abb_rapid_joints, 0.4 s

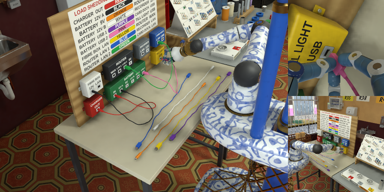R joints 85 80 75 117 38 -32 71, 617 -205 68, 83 -1 -56, -56 4 -83, 8, tips 0 -8 143, 14 4 146, -13 4 146. Torso joints 557. Base. Camera -273 1089 975, 52 -61 -60, -80 -60 -8
MoveAbsJ [84.7,79.7,74.6,117.3,37.7,-32.1,70.7], vmax, fine, tool0;
g_MoveTo 8.3;
Set_thumb [0.0,-8.3,142.9];
Set_index [13.6,4.2,145.8];
Set_middle [-13.3,4.4,145.7];
Set_torso [557.2];
Set_base [0.0,0.0,0.0];

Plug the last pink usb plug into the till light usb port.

MoveAbsJ [83.8,80.2,74.7,116.1,37.5,-31.8,70.8], vmax, fine, tool0;
g_MoveTo 4.1;
Set_thumb [0.0,2.5,136.4];
Set_index [-12.3,-6.1,128.8];
Set_middle [11.7,-6.3,129.6];
Set_base [0.2,0.0,0.0];
